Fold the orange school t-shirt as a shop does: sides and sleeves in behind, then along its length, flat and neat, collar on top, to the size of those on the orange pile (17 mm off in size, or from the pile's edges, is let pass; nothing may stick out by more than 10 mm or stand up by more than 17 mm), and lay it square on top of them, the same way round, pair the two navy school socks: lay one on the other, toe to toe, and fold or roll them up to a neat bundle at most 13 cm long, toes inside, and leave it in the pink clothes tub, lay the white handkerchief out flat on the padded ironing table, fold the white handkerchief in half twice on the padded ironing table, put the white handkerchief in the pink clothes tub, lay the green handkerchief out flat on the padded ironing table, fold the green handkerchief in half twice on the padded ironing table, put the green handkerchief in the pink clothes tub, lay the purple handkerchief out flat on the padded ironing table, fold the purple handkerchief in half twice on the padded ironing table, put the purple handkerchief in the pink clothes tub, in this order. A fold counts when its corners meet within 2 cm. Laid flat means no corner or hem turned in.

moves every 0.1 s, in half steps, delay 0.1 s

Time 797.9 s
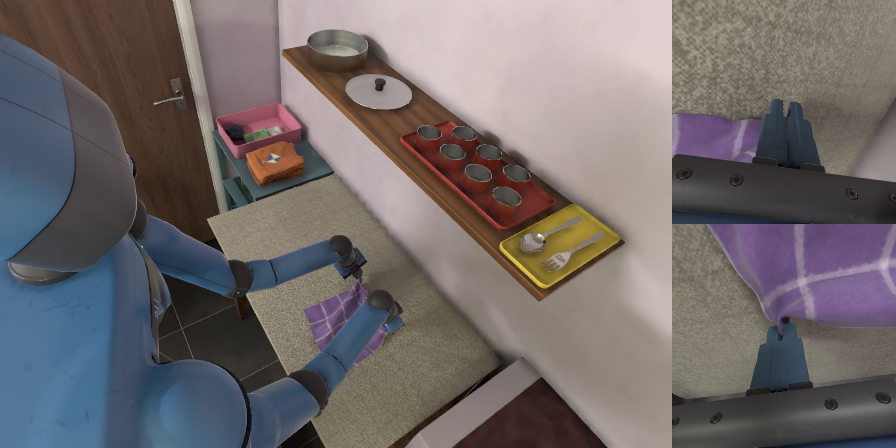C548 R562774394534591523445500583002e495706317 L535774440534591523576459550005e446709388

hold
hold
hold
hold
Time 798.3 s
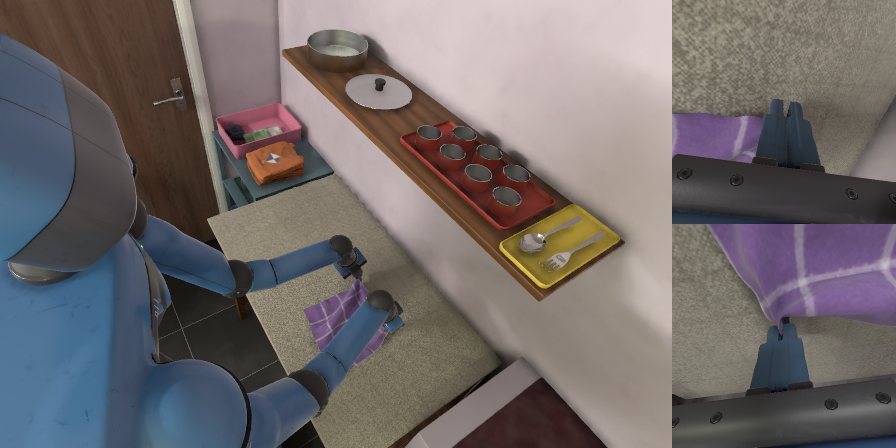C548 R562774394534591523445500583002e495706317 L535774440534591523576459550005e446710388

hold
hold
hold
L498500500500500500500
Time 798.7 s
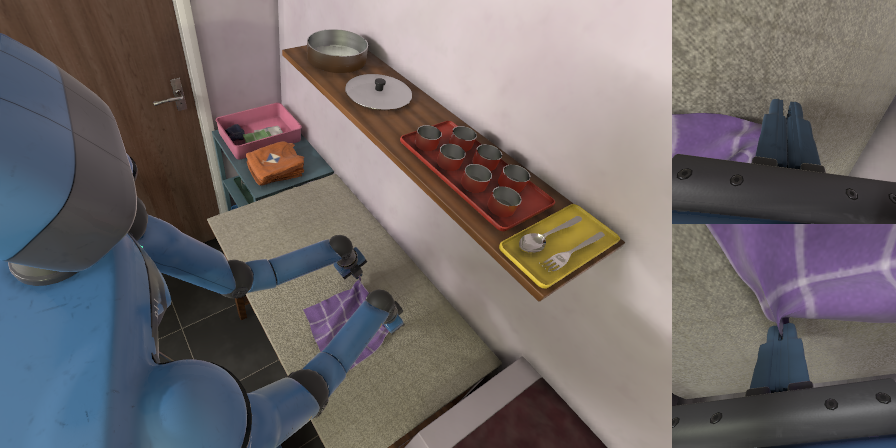C548 R562774394534591523445500583002e495706317 L535774440534591523576459550005e446710388

hold
hold
hold
hold
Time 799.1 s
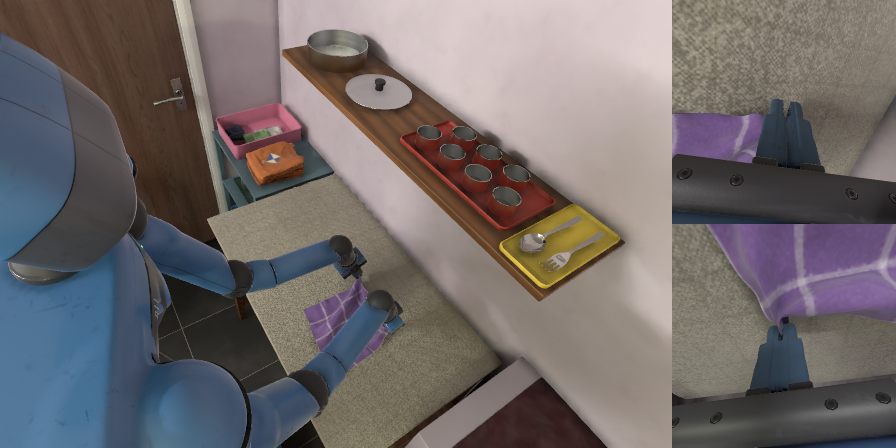C548 R562774394534591523445500583002e495706317 L535774440534591523576459550002e446710388

hold
hold
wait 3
R506502500 L508506502500500502500
R513506499 L516512502497500503500
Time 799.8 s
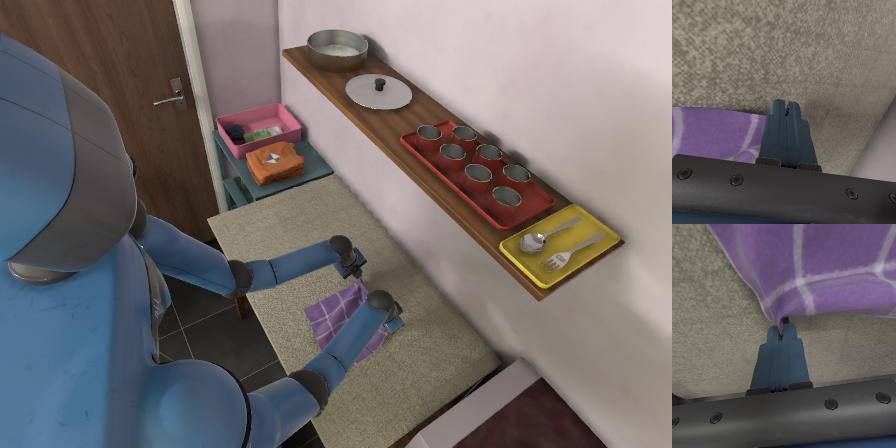C548 R562774394534591523445500583002e495706317 L535774440534591523576459550002e446710388

R515506500 L518512502497500503500
R515506498 L516514502497500503500
R513506497 L516514502499500504500
R513506499 L516512502499500504500
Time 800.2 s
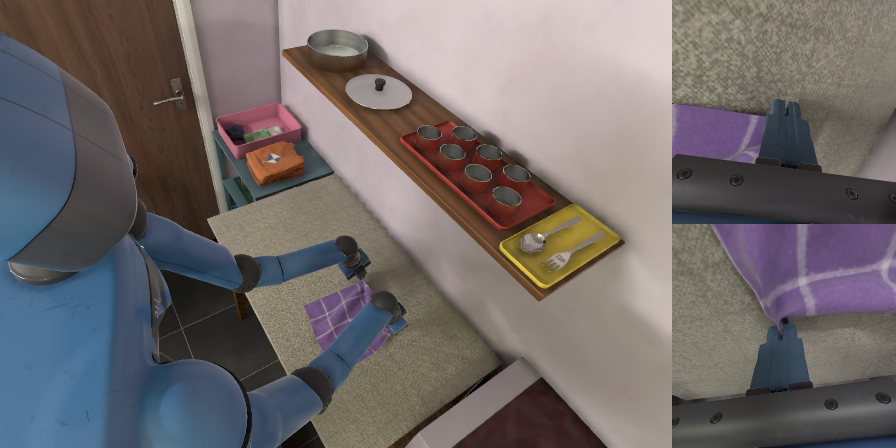C548 R565776394534591522445500583002e497705318 L539777441531593521577462551002e451706391

R513506499 L516510502497500503500
R513504497 L516510502497500503500
R509502498
L502502500
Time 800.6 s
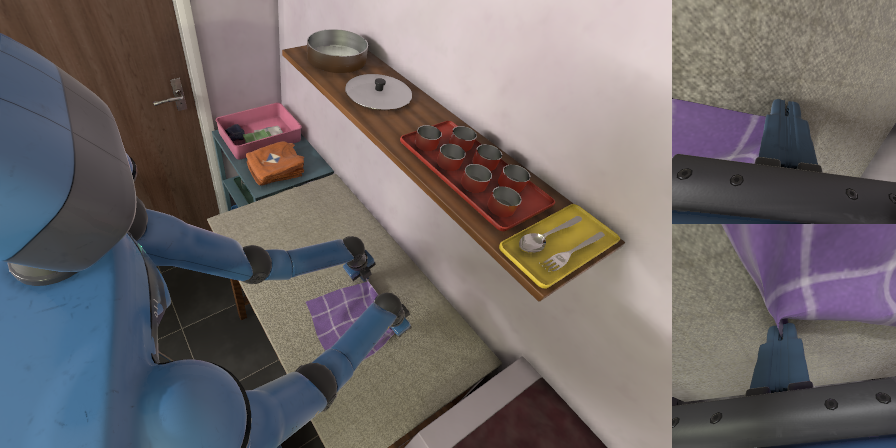C548 R568777394534591523445500583002e500703320 L543780441528594520578465552002e459699394

hold
hold
hold
hold
